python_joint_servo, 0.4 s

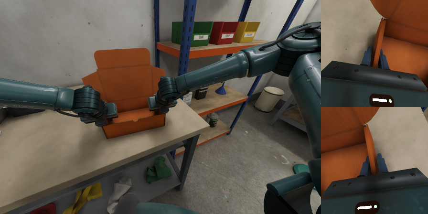R joints 118 30 -124 110 -112 56 -94, 536 -112 878, 59 4 -81, 7 -100 0, 19. L joints 121 28 -126 113 -112 60 -83, 521 119 879, 59 4 -80, 8 -100 0, 18. Torso joints 270. Base. Camera 113 -20 1213, 78 -19 -60, -24 -97 0
right.servo_j([2.059, 0.528, -2.156, 1.926, -1.959, 0.978, -1.649])
right.gripper.move(0.019)
left.servo_j([2.116, 0.482, -2.205, 1.979, -1.957, 1.044, -1.444])
left.gripper.move(0.018)
torso.move(0.270)
base.move(0.000, 0.000, 0.000)

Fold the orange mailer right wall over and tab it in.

right.servo_j([2.058, 0.533, -2.161, 1.937, -2.003, 0.979, -1.621])
right.gripper.move(0.026)
left.servo_j([2.118, 0.485, -2.209, 1.988, -2.002, 1.050, -1.419])
left.gripper.move(0.026)
torso.move(0.271)
